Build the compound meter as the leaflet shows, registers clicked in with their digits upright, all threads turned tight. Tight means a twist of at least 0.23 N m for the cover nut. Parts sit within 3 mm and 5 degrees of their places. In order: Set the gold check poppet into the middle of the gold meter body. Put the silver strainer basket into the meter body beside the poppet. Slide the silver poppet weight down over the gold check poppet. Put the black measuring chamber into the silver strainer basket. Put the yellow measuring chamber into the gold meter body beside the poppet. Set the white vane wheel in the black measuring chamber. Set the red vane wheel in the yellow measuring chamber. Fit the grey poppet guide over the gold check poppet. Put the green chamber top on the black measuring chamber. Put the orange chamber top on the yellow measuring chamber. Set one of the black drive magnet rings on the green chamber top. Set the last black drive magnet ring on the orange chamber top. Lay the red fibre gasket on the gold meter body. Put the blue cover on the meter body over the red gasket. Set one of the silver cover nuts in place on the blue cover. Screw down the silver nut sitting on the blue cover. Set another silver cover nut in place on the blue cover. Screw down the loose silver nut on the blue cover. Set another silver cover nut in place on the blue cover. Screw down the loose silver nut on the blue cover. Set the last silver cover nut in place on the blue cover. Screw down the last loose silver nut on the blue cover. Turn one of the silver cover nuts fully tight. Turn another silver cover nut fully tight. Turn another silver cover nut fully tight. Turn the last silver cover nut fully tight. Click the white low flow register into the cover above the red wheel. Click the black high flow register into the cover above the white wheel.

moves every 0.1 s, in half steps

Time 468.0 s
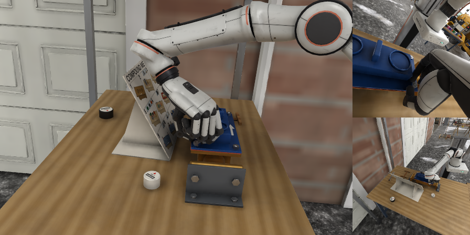C523 R519601442505600498588495454004t525549655i525587657m509562606r486557594l470555584e574514407

R483498458
R491498452i500495499
R498498474i500494498
R502496492i500498499
R504496498t500499500
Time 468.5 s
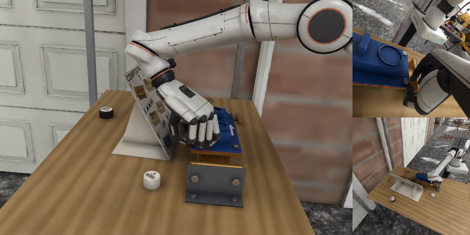C523 R517601435504600498589495454002t525549654i525584656m509562605r486557594l470555584e574513404

hold
hold
R518498510
R532498522
R526496534
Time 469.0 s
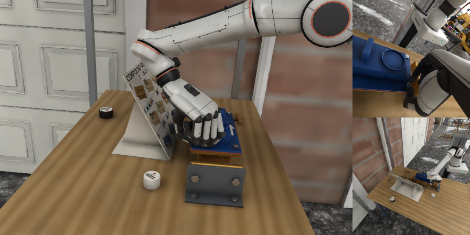C523 R521601438504600498589496454007t523545655i525585656m509562605r486557594l470555584e575510405

R510500538t501503499
R486502516t501504499
R472500486
R480500464
R491500450t500500501i500497500
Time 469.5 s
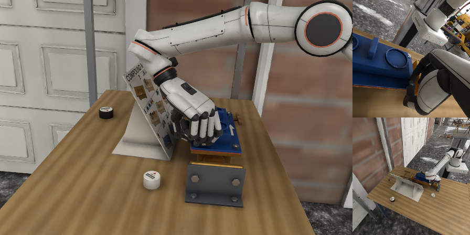C523 R518601438504600498588495454004t524549654i525587657m509562605r486557594l470555584e574515406

R512498474i500495499
R530496510
R526496536i500499500
R510498540t503503498
R488500516t503504498
